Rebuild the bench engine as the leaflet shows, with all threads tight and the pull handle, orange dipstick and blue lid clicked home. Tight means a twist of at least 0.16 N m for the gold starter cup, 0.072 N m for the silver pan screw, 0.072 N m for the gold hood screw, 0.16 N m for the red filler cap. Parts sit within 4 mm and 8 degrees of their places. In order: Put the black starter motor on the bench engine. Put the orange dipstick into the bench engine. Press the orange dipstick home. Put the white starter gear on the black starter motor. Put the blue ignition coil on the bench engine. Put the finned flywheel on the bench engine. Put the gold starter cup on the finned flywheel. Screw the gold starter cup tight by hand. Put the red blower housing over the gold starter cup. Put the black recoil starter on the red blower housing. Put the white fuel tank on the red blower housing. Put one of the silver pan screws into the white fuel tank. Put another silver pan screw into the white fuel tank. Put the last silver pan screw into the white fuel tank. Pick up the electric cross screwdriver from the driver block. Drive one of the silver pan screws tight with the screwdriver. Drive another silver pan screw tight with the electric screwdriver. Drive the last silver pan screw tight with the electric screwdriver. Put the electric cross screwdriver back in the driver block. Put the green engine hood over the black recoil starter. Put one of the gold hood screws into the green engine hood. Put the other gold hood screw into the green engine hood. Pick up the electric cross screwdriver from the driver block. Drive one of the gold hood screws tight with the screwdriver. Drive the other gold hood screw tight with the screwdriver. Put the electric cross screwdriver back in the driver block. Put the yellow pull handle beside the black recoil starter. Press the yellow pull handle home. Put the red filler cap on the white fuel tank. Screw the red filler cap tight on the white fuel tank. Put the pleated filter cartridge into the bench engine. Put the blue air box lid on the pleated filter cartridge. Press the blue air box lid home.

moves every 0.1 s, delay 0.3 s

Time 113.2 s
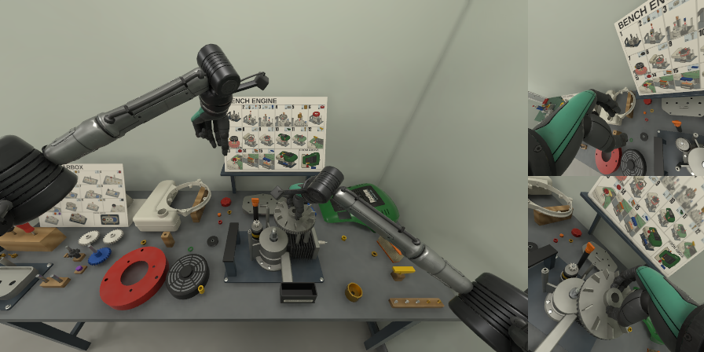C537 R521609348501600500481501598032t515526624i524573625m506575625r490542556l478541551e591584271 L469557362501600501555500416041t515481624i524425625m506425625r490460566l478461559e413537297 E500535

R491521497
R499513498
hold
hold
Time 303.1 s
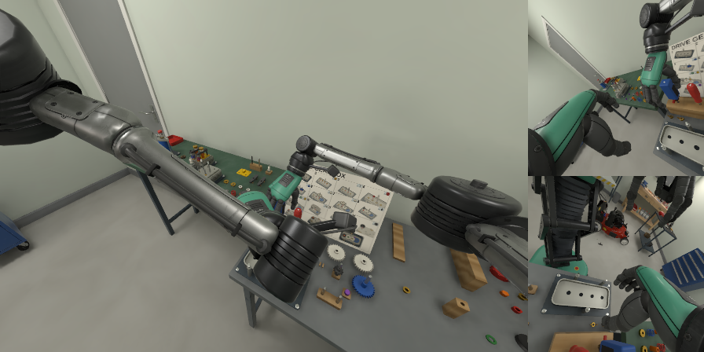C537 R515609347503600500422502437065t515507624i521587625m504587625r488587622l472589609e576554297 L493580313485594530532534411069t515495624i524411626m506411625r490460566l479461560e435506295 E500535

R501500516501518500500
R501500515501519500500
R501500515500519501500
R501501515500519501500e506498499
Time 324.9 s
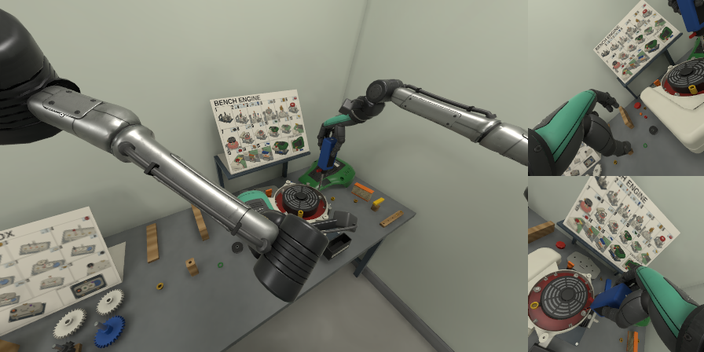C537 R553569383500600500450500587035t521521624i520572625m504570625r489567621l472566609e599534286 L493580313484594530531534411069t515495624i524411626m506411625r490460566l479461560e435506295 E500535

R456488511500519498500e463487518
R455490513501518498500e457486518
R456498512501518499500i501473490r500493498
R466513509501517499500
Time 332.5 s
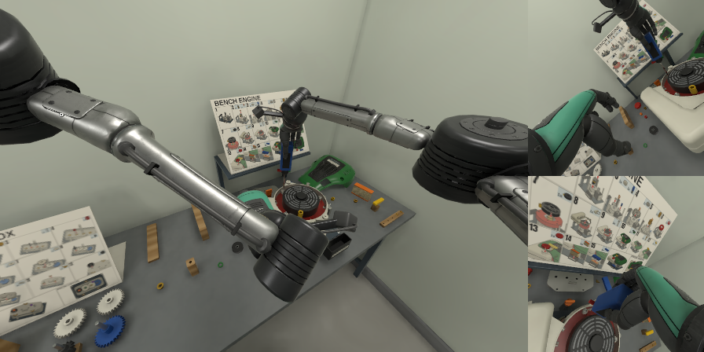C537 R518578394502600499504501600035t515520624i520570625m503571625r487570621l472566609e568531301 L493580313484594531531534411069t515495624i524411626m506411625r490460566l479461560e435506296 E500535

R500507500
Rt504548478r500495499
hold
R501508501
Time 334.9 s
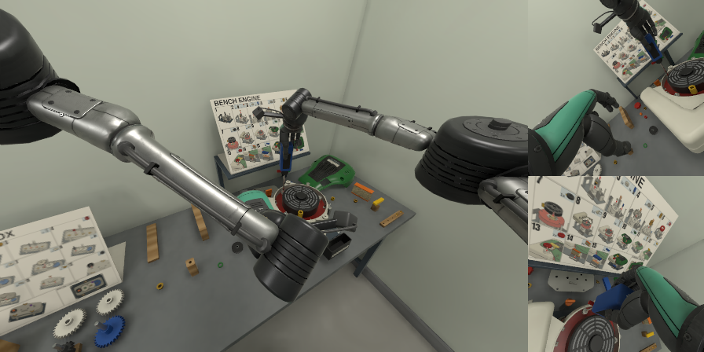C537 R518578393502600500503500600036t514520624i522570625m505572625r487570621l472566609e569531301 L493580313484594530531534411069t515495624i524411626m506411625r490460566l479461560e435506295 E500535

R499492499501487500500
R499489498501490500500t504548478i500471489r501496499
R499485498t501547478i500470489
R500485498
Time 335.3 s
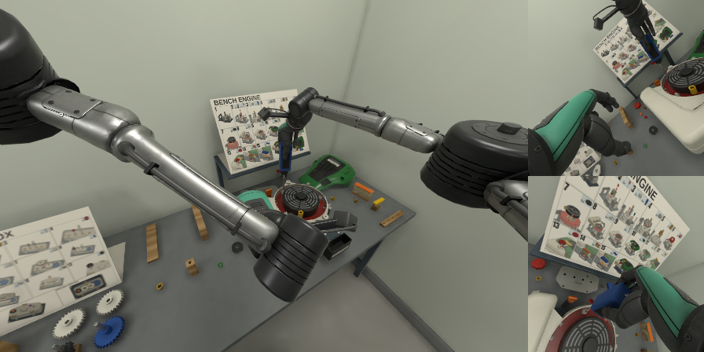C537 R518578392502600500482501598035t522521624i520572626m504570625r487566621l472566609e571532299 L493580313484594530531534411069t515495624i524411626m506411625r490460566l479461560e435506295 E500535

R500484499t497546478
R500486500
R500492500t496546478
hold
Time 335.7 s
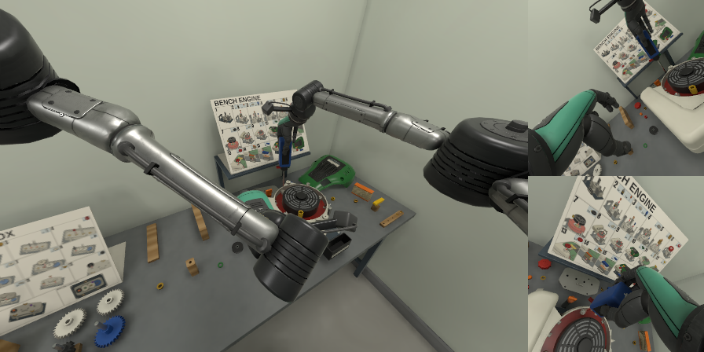C537 R518573393502600501475500597034t525522624i521572626m504570625r487564621l472566609e572532300 L493580313484594530531534411069t515495624i524411626m506411625r490460566l479461560e435506295 E500535

Rt496547478
hold
R500497497500499500500 L497500503500502500500e495495497
R500493493500498500500t497546479r501495499 L493500511499505499500e484491493
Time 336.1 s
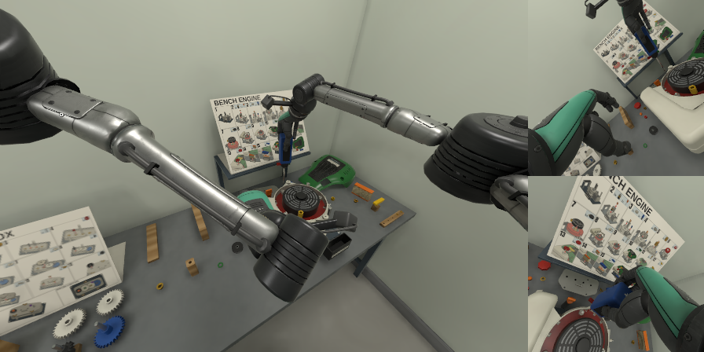C537 R518570393502600501476500597034t522522624i521572626m504570625r487565621l472566609e572530299 L493580313484594530531534411069t515495624i524411626m506411625r490460566l479461560e435506295 E500535

R501489487500497500500 L486499521497509499500e466494490
R501489482500496500500 L478499531496513498500e449498485
R500491477500494501500 L473500538495515498500e441503480
R499492472500493501500r502492498e525495490 L472500541495517498500e443508476
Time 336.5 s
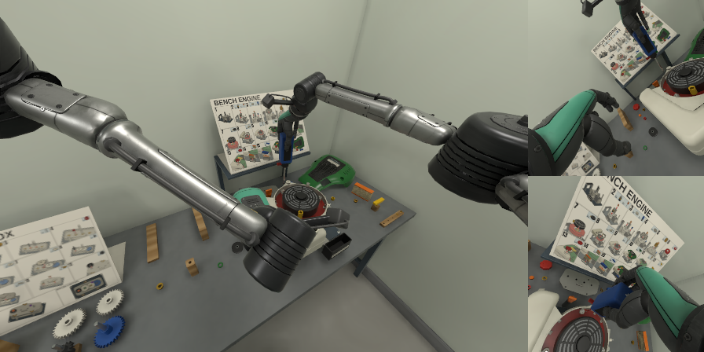C537 R517568391502600501474500596035t518522624i521572626m504571625r487567622l472566609e573530299 L492580316487594530527533409069t515495624i524411626m506411625r490460566l479461560e432504294 E500535

R500495468500493500500 L473501541495517499500e449512476
R501497466499493500500 L474501541495517499500e457513477
R501501466499493501500 L474502542495517499500e467516481
R500502468499493501500 L475504543495517499500e474518486
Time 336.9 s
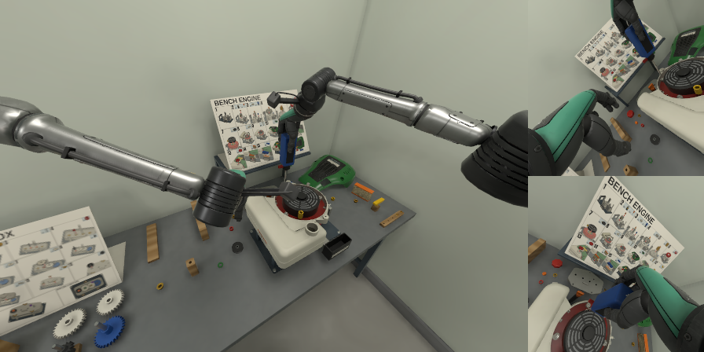C537 R518566382501600501467499594035t517521624i522571626m504571626r487568622l472566609e582528296 L483580330494597525510526404069t515495624i524411626m506411625r490460566l479461560e410505286 E500535

R500506472499494501500 L475506543494517500500e482521493
R500509476499495500500 L476508543494517500500e489521499
R500511482500496500500 L479510541495516500500e499513505
R500510488t499547478 L482511537496514500500e505509509
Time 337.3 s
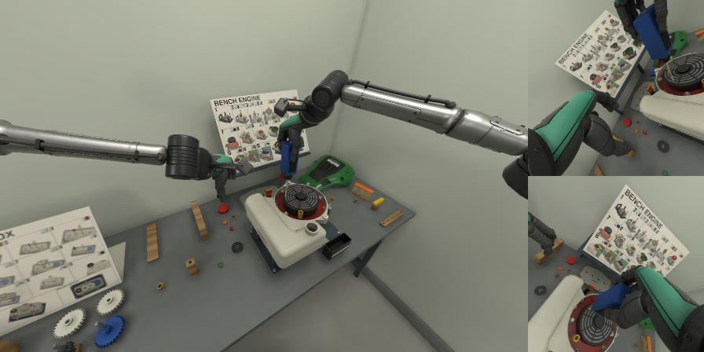C537 R518566367500600502456499590035t517521624i522571626m504571626r487568622l472566609e592528291 L471582350501599517483517403069t515495624i524411626m506411625r490460566l479461560e395511279 E500535

R500509492 L487509529497511500500
R501508496499500500500 L492506519499507500500
R500506499 L496502510500504500500
Rt503548479i498473490 L498500504
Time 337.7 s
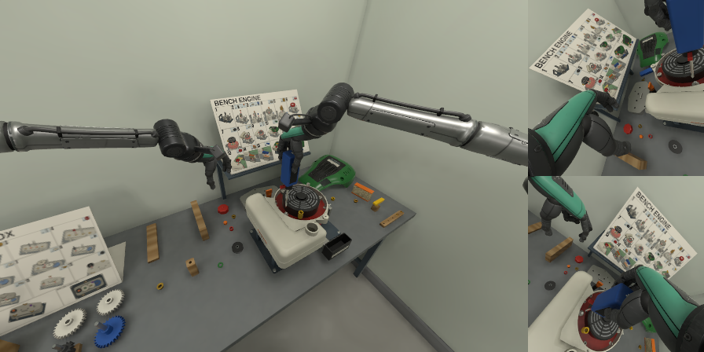C537 R518571360500600502452498588035t515521624i522571626m504571626r487568622l472566609e597530287 L463586366504600509462510408069t515495624i524411626m506411625r490460566l479461560e394517280 E500535

hold
hold
R500498499
hold
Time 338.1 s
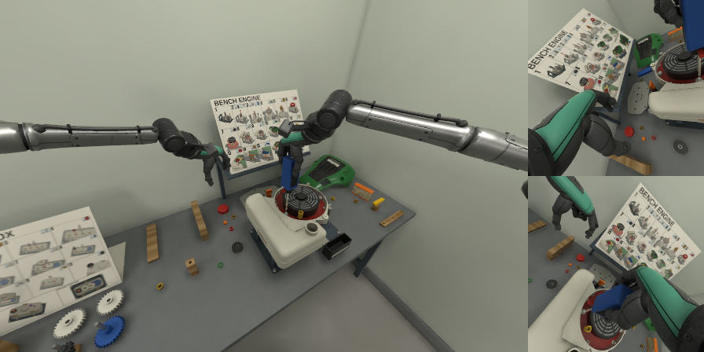C537 R518574360500600501452499588035t513520624i521570625m504571626r487569622l472566609e598532287 L462587370504600508457509410069t515495624i524411626m506411625r490460566l479461560e395520282 E500535

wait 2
R500499499
R500501499
R500503499
R501503500t505548478m500484494
R501503500
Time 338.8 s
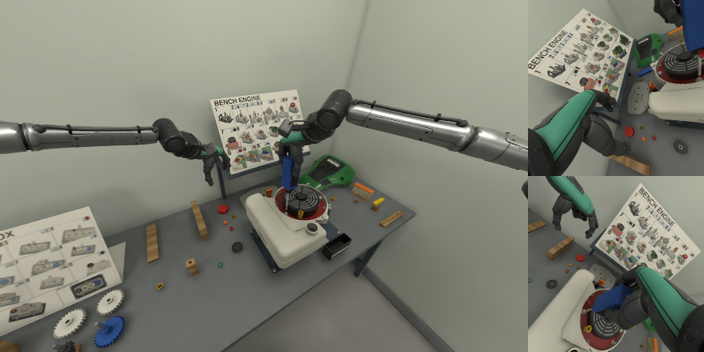C537 R518573360500600501452499588036t513520624i520570625m504571625r487569622l472566609e598532287 L462587370504600508457509410069t515495624i524411626m506411625r490460566l479461560e395520282 E500535

R501503501
R500503500
R500503501
R500503500
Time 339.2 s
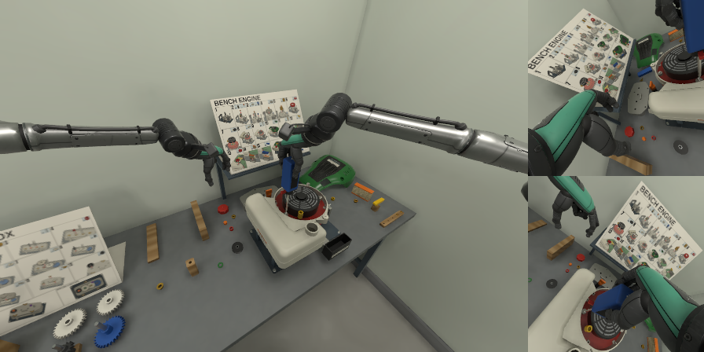C537 R518575360500600501452499588036t514520624i520570625m504571625r487569622l472566609e598532287 L462587370504600508457509410069t515495624i524411626m506411625r490460566l479461560e395520282 E500535

R500503501
R500503500
R500498499
hold
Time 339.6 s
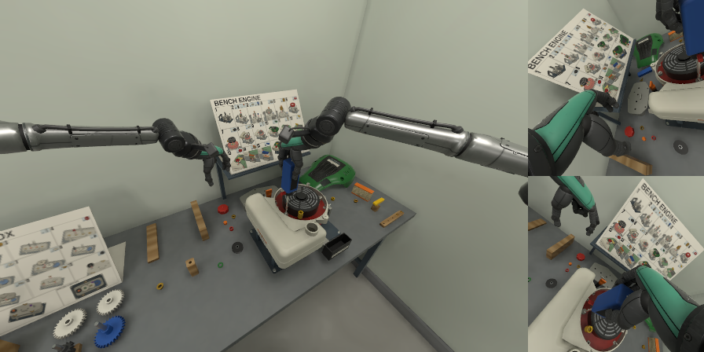C537 R518577361500600501452499588035t514520624i520570625m504571625r487569622l472566609e598533287 L462587370504600508457509410069t515495624i524411626m506411625r490460566l479461560e395520282 E500535

hold
hold
hold
hold
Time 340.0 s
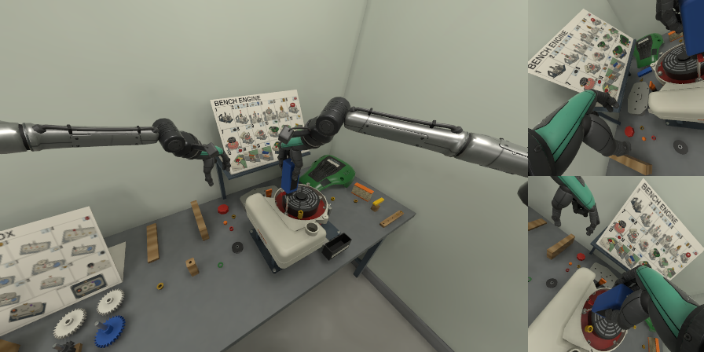C537 R518577361500600501452499588036t514520624i520570625m504571625r487569622l472566609e598533287 L462587370504600508457509410069t515495624i524411626m506411625r490460566l479461560e395520282 E500535

R500501500
R500504501
R501507500
R501509500
hold
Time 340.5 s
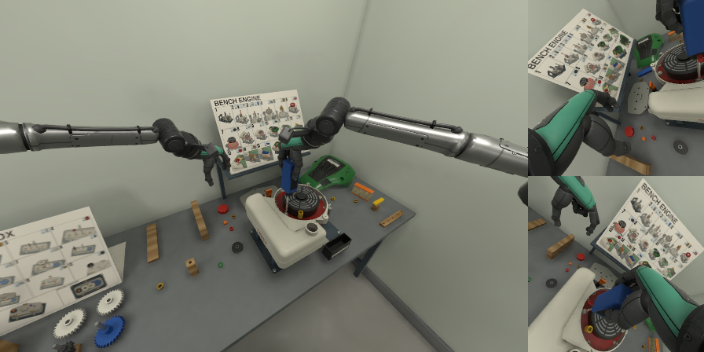C537 R518577361500600501452499588035t514520624i520570625m504571625r487569622l472566609e598533287 L462587370504600508457509410069t515495624i524411626m506411625r490460566l479461560e395520282 E500535

R500508500
hold
hold
R501507500
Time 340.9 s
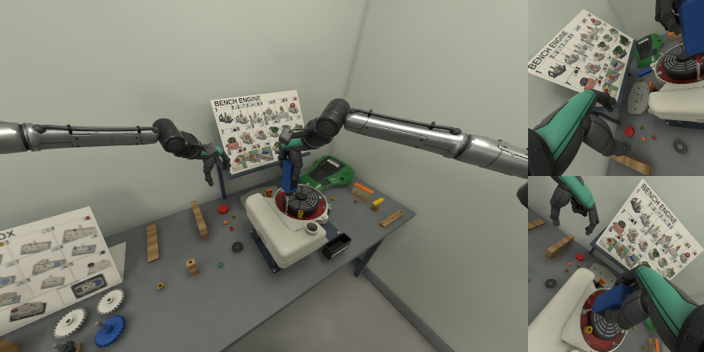C537 R518577361500600502452498588035t514520624i520570625m504571625r487569622l472566609e598534288 L462587371504600508457509410069t515495624i524411626m506411625r490460566l479461560e395520283 E500535

hold
R501507500500501500500
hold
Rt505548479r502490497
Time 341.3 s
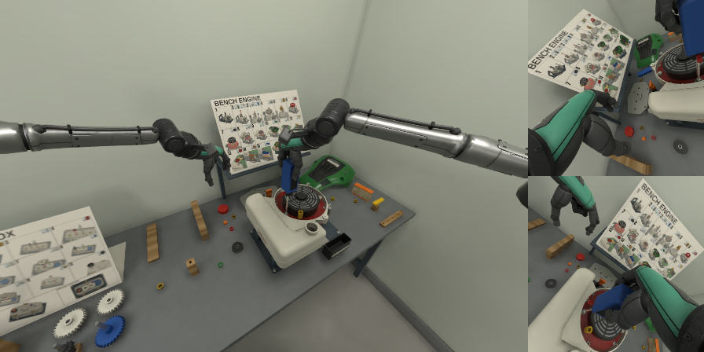C537 R518577361500600501452499588035t514520624i520570625m504571625r487569622l472566609e598534288 L462587370504600508457509410069t515495624i524411626m506411625r490460566l479461560e395520283 E500535

hold
hold
hold
hold
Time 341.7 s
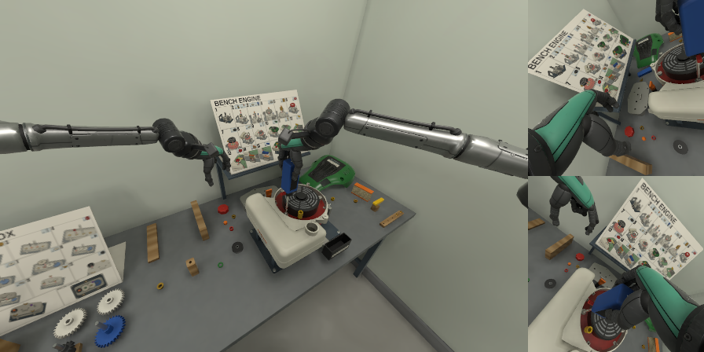C537 R518578361500600502453498588035t514520624i520570625m504571625r487569622l472566609e598534288 L462587370504600508457509410069t515495624i524411626m506411625r490460566l479461560e395520283 E500535

hold
R500507500
hold
R500507500500501500500
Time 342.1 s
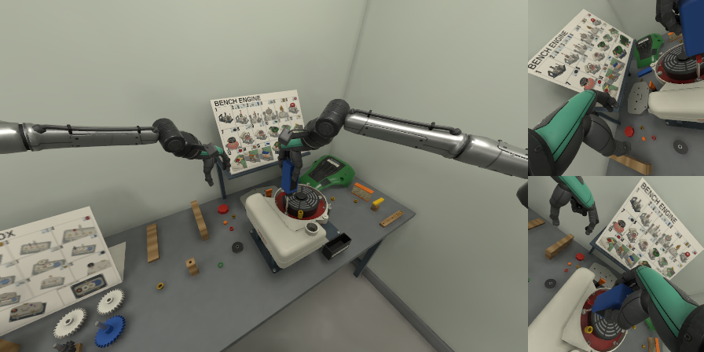C537 R518578361500600502453499588035t515520624i520570625m504571625r487568622l472566609e598534288 L462587370504600508457509410069t515495624i524411626m506411625r490460566l479461560e395520283 E500535

hold
hold
hold
hold
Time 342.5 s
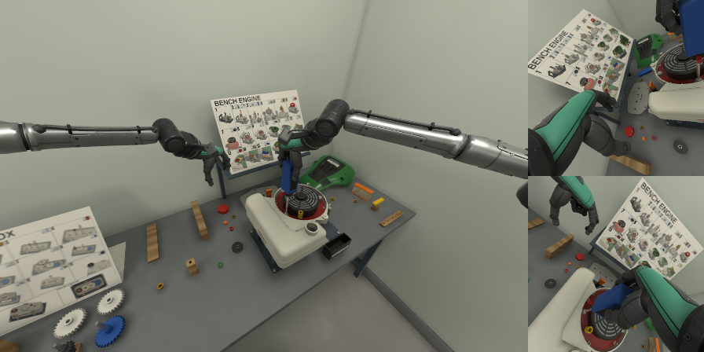C537 R518578361500600502453498588035t515520624i520570625m504571625r487568622l472566609e598534288 L462587371504600508457509410069t515495624i524411626m506411625r490460566l479461560e395520283 E500535

R501507500
hold
hold
hold
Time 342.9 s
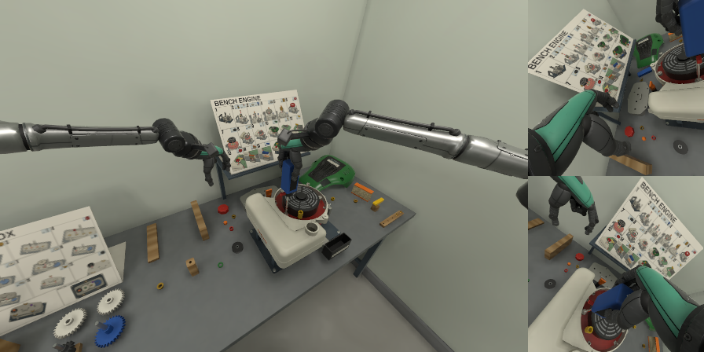C537 R518578361500600502454498589035t515520624i520570625m504571625r487568622l472566609e598534288 L462587370504600508457509410069t515495624i524411626m506411625r490460566l479461560e395520283 E500535

R501507501
hold
R500507500500501500500
R500507500
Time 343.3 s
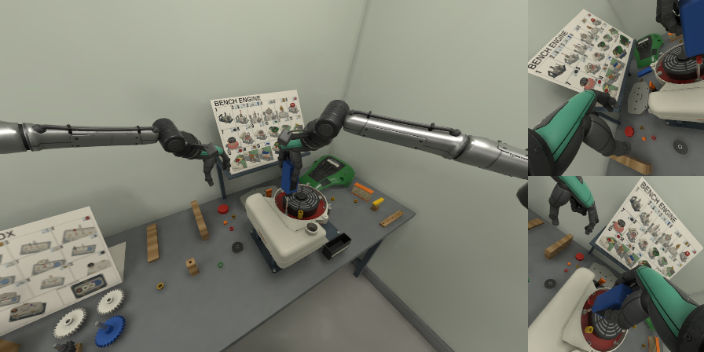C537 R518578361500600502454498589035t515520624i520570625m504571625r487568622l472566609e598534288 L462587370504600508457509410069t515495624i524411626m506411625r490460566l479461560e395520283 E500535

hold
hold
hold
hold
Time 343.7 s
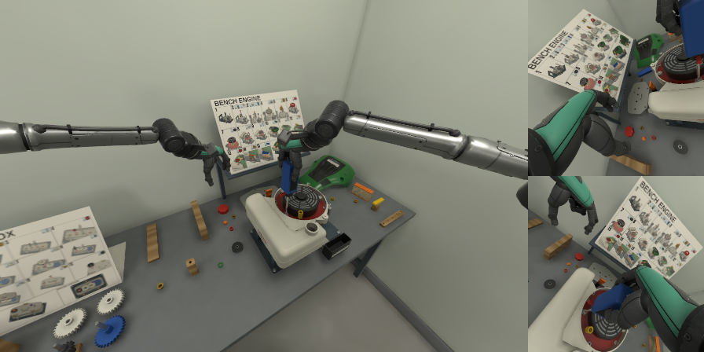C537 R518578361500600502454498589035t515520624i520570625m504571625r487568622l472566609e598534288 L462587371504600508457509410069t515495624i524411626m506411625r490460566l479461560e395520283 E500535

R501507500
R500507501500501500500t503548479m500485495r502491497
hold
hold
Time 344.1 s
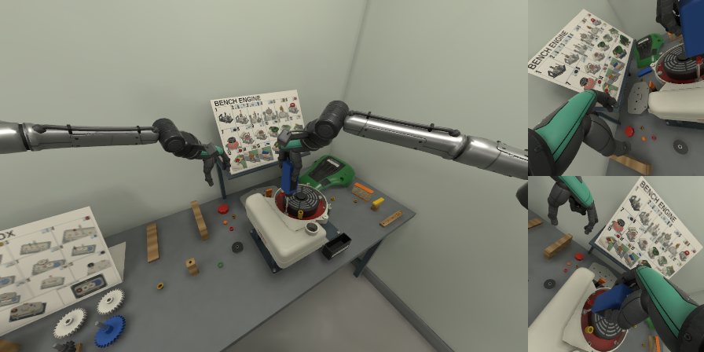C537 R518578361500600502454498589035t515520624i520570625m504571625r487568622l472566609e598534288 L462587370504600508457509410069t515495624i524411626m506411625r490460566l479461560e395520283 E500535

R501507500
hold
Rt509549479r502490497
R500499501500500500500t513549479i501476492
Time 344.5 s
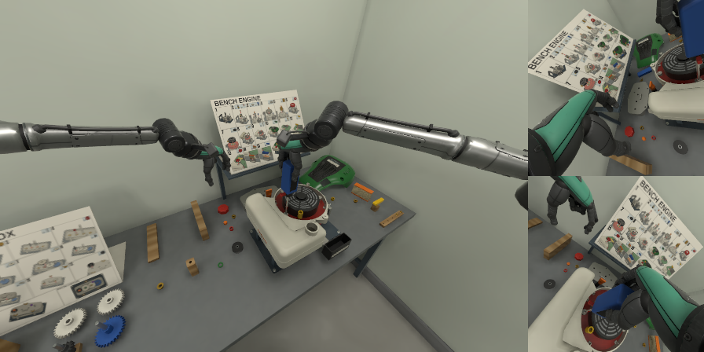C537 R518579361500600502455498589035t513520624i520570625m503571626r487569622l472566609e598534288 L462587371504600508457509410069t515495624i524411626m506411625r490460566l479461560e395520283 E500535

Rt517550479i501479492r502489497
Rt520551478m500485495
Rt519551478i498481493r501490497
hold
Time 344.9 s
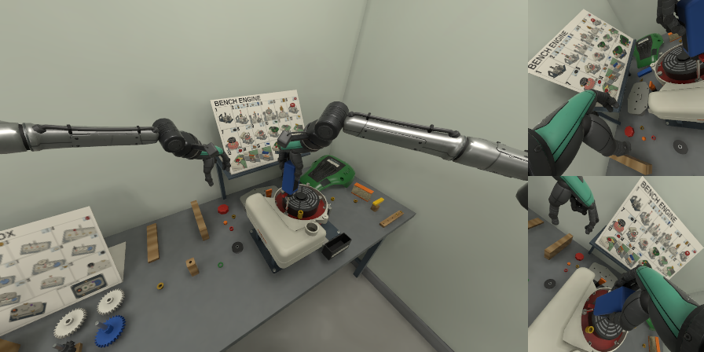C537 R518579361500600502454498589035t503518623i521566624m504571625r487572622l472566609e598534288 L462587371504600508457509410069t515495624i524411626m506411625r490460566l479461560e395520283 E500535

R499500500
R499499500500500500500t514551477i497478491
R500497500500497500500
R500495500501495500500t515551477
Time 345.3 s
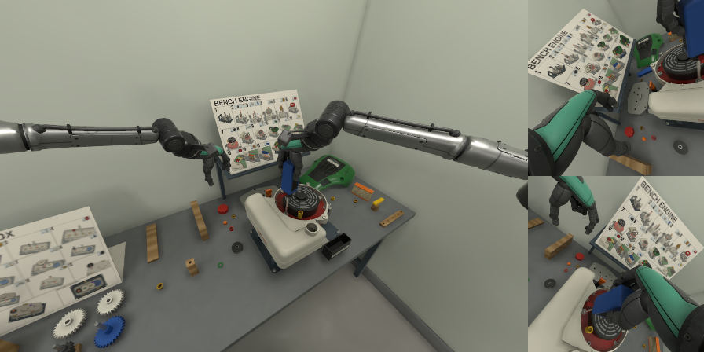C537 R518578361500600502454499589036t510519624i523568625m504571626r488571622l472566609e598534287 L462587370504600508457509410069t515495624i524411626m506411625r490460566l479461560e395520282 E500535

R500494500501495500500
R500490500501497500500
R499486500i498475491
R499479500
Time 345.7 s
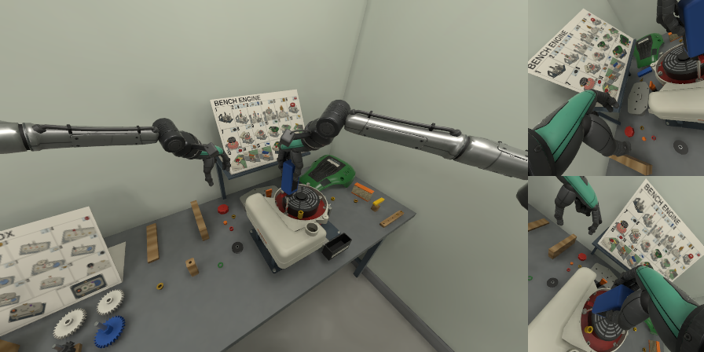C537 R518578361500600501450499587036t511519624i522568625m504571626r488570621l472566609e598534287 L462587370504600508457509410069t515495624i524411626m506411625r490460566l479461560e395520282 E500535

R499472500t507550477m501484494r500494499
R499470500
R498470499
Rt505548477i500472490r501493498
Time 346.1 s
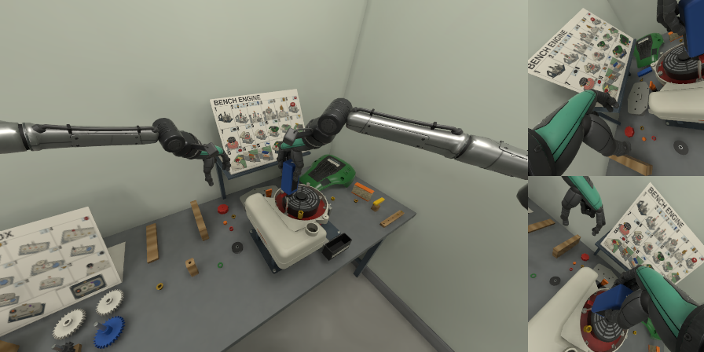C537 R518578360501600500446500584036t514520625i521570625m504572626r488570622l472566609e598534286 L462587370504600508457509410069t515495624i524411626m506411625r490460566l479461560e395519281 E500535

R500502498
hold
hold
hold
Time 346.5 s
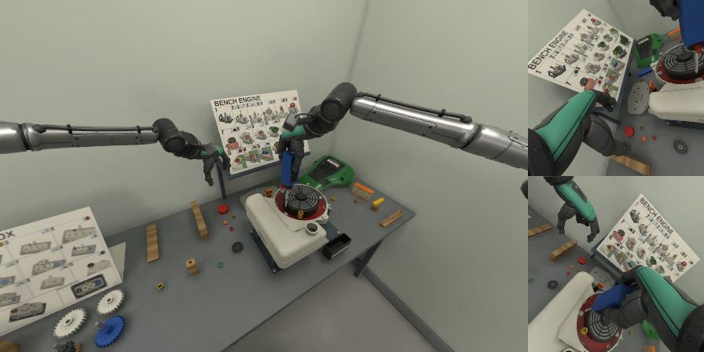C537 R518570361500600502446498584035t516521625i520571625m504571626r487569622l472566609e598532288 L462587371504600508457509410069t515495624i524411626m506411625r490460566l479461560e395520283 E500535

R501500499
R501501500
hold
hold
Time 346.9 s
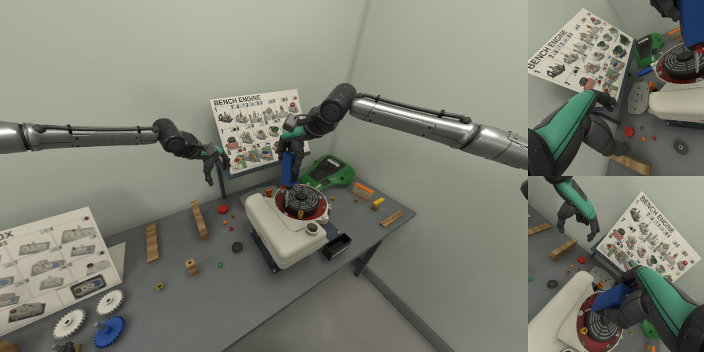C537 R518571361500600502447498585035t516521625i522571626m505571626r487568621l472566609e598532287 L462587370504600508457509410069t515495624i524411626m506411625r490460566l479461560e395520282 E500536

Rt503548477
hold
R500496499
R500489499
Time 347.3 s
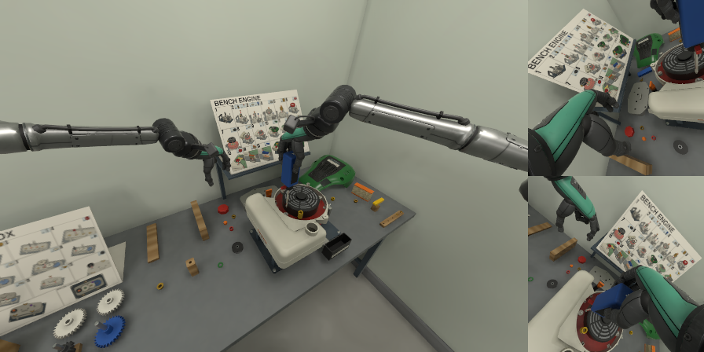C537 R518571361500600502447498585035t516521625i522571626m505571626r487568621l472566609e598532287 L462587370504600508457509410069t515495624i524411626m506411625r490460566l479461560e395520282 E500535

R500482499
R500480499
R499483500
R500490500
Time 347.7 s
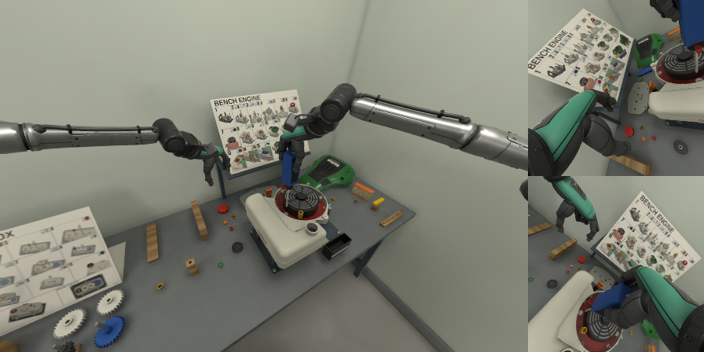C537 R518570361500600502447498585035t516521624i522571626m505571626r487569621l472566609e598532287 L462587370504600508457509410069t515495624i524411626m506411625r490460566l479461560e395520282 E500535

hold
R500499499
hold
hold
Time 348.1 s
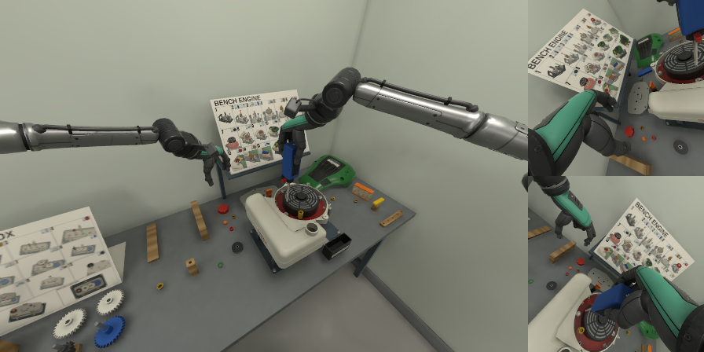C537 R518564361500600502447498585035t516521624i522571626m505571626r487569621l472566609e597530287 L462587370504600508457509410069t515495624i524411626m506411625r490460566l479461560e395520282 E500535

hold
R499497499
R499496498
hold
Rt502548477
hold
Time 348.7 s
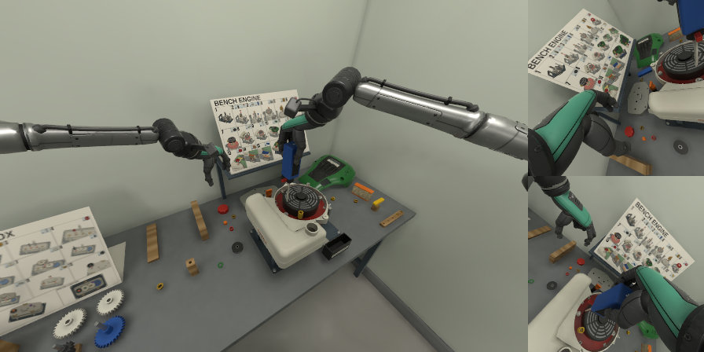C537 R518563361500600502447498585035t516521624i522571626m505571626r487569621l472566609e597530287 L462587370504600508457509410069t515495624i524411626m506411625r490460566l479461560e395520282 E500535

hold
B500501501
B499504506
B498510514
